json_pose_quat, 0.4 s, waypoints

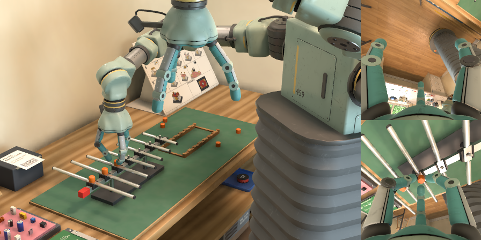R 494 -352 123, 0 0 -100, -91 41 0, 23, tips 0 -19 146, 17 10 146, -17 10 147. L 525 227 535, 0 0 -100, 0 -100 0, 142, tips 0 82 147, 71 -41 147, -71 -41 147. Base. Camera 911 1122 906, -35 -85 -40, -92 38 1
{"right": {"position": [0.494, -0.352, 0.123], "rotation": [0.001, -0.542, 0.840, -0.001], "gripper": 0.023, "thumb": [0.000, -0.019, 0.146], "index": [0.017, 0.010, 0.146], "middle": [-0.017, 0.010, 0.147]}, "left": {"position": [0.525, 0.227, 0.535], "rotation": [0.000, -1.000, 0.000, 0.001], "gripper": 0.142, "thumb": [0.000, 0.082, 0.147], "index": [0.071, -0.041, 0.147], "middle": [-0.071, -0.041, 0.147]}, "base": [0.000, 0.000, 0.000]}

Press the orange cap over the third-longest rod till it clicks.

{"right": {"position": [0.493, -0.351, 0.131], "rotation": [-0.002, -0.544, 0.839, 0.002], "middle": [-0.017, 0.010, 0.146]}, "left": {"position": [0.525, 0.226, 0.535], "rotation": [0.000, -1.000, 0.000, 0.000]}}
